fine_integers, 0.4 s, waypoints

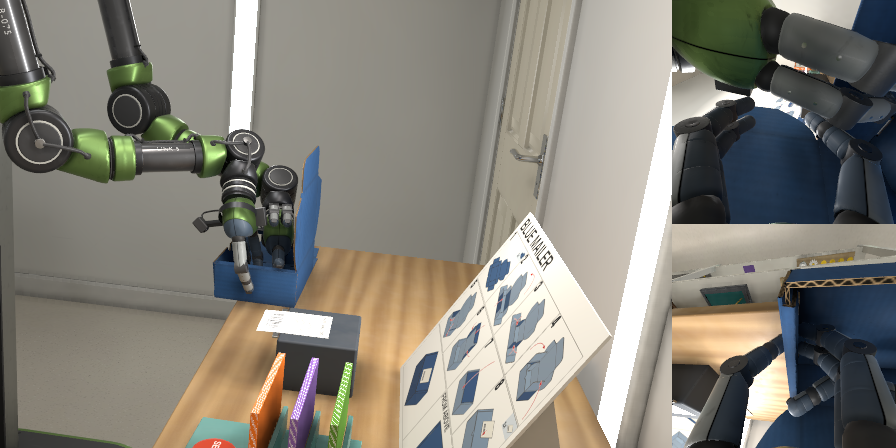R 489 -104 35, 22 -13 -97, 1 99 -14, 5, tips 0 -1 144, 12 22 145, -12 21 145. L 535 -82 109, 18 -98 12, 6 -11 -99, 55, tips 0 32 145, 12 -40 146, -12 -40 147. Base. Camera 722 -1307 503, -7 96 -27, 99 10 9
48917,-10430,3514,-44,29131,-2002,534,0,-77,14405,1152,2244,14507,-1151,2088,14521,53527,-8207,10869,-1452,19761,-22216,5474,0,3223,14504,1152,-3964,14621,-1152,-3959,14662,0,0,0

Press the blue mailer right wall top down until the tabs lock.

48961,-10431,3555,-28,29134,-2013,0,0,900,13886,1151,1923,14449,-1151,1235,14310,53488,-8213,9972,-1482,19828,-22172,6908,0,4734,14527,1151,-3996,14624,-1152,-3992,14665,0,1,-1
